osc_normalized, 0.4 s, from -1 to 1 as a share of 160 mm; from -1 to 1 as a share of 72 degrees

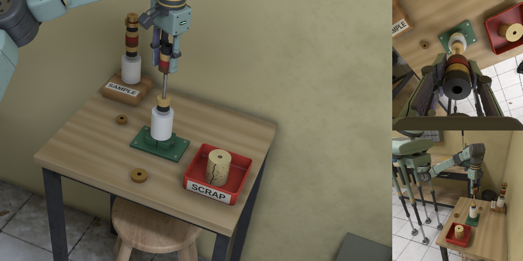R 772 -66 268, 0 0 -100, -19 -98 0, 35. Camera -56 -686 920, 66 41 -64, 59 -80 10

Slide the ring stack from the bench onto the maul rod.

[0.000, 0.000, -0.062, 0.000, 0.000, 0.000, 1.00]
